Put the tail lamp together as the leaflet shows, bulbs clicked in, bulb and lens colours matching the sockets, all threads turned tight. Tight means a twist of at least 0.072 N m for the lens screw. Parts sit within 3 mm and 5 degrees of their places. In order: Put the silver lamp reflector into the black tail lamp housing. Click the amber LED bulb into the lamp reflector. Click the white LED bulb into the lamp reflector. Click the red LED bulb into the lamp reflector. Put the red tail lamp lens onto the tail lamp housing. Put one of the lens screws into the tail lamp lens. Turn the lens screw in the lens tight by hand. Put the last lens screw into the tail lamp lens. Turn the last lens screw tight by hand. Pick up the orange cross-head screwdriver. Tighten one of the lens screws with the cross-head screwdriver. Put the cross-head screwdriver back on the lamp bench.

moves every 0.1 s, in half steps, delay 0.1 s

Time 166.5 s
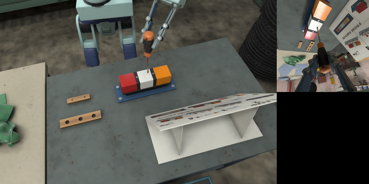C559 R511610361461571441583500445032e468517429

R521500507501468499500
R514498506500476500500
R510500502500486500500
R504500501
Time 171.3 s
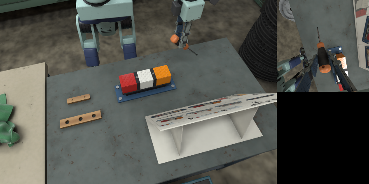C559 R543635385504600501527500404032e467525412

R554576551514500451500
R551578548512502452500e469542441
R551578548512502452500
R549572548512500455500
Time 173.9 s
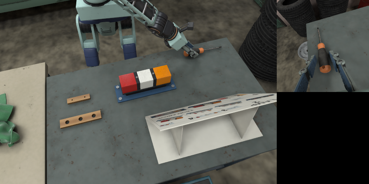C559 R564670405566574517525500403045e460555383

R487408507498500513519
R480400511495500521500e487400582
R474402514492500530530e497400595
R473406515492500532500e498414596
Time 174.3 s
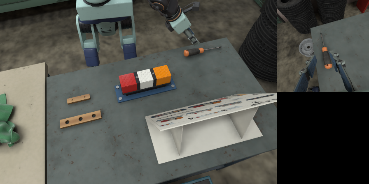C559 R560650407556582514524500403049e456537396

R473416512492500530527
R479434509497498523500
R487456507498498516500
R494480503
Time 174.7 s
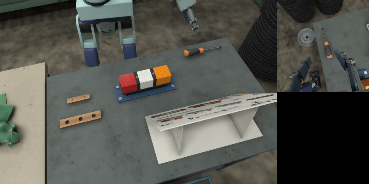C559 R555633410539592510525500403080e455521415

R499494501500500503500
hold
hold
hold
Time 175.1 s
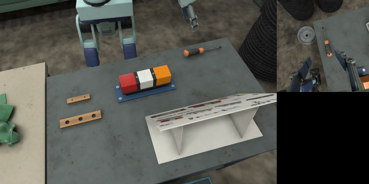C559 R554632410537593509525500403080e456520418

hold
hold
hold
hold
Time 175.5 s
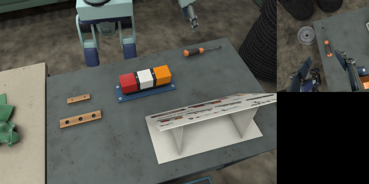C559 R554632410537592510525500403080e456520417

hold
hold
hold
hold
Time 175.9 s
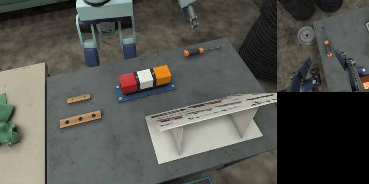C559 R554632410537592510525500403080e456520417

done
